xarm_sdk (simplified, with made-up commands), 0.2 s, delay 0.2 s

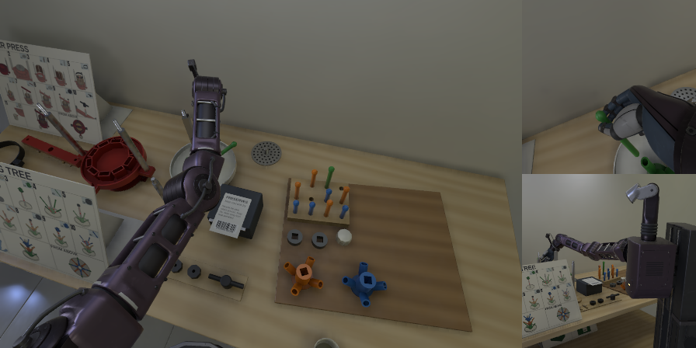R 539 -637 162, 74 35 -58, -1 -85 -52, 6, tips 13 30 104, 20 49 105, 5 49 105, -8 36 47, -18 35 43. Base. Camera -99 -353 747, 44 -35 -83, -67 -74 -5
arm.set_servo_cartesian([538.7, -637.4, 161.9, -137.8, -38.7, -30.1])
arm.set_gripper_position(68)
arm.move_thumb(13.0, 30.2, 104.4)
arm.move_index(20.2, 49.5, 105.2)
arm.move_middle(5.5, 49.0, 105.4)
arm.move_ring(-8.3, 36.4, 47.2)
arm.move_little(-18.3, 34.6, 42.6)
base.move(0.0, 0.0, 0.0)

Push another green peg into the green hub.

arm.set_servo_cartesian([535.3, -639.5, 162.2, -137.4, -38.8, -30.3])
arm.set_gripper_position(0)
arm.move_thumb(13.9, 42.3, 100.2)
arm.move_index(18.6, 44.1, 102.9)
arm.move_middle(4.8, 41.2, 101.6)
arm.move_ring(-8.4, 35.7, 46.9)
arm.move_little(-17.8, 33.9, 43.2)
base.move(-1.7, -1.1, -0.1)
